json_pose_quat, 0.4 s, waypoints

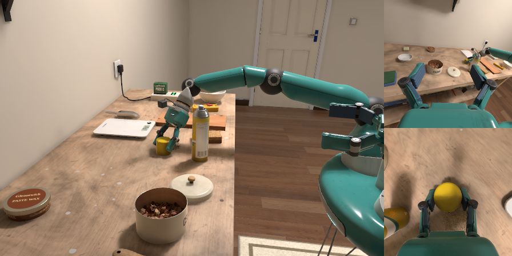R 750 -120 911, 34 52 -78, 83 -56 0, 53. L 361 316 1187, 94 -34 -7, -32 -93 18, 96. Camera 528 835 1377, 12 -92 -38, -99 -13 2
{"right": {"position": [0.750, -0.120, 0.911], "rotation": [0.157, -0.833, -0.444, -0.290], "gripper": 0.053}, "left": {"position": [0.361, 0.316, 1.187], "rotation": [0.180, 0.729, -0.060, 0.658], "gripper": 0.096}}

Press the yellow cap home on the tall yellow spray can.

{"right": {"position": [0.747, -0.121, 0.992], "rotation": [0.156, -0.834, -0.443, -0.290], "gripper": 0.050}, "left": {"position": [0.362, 0.316, 1.187]}}
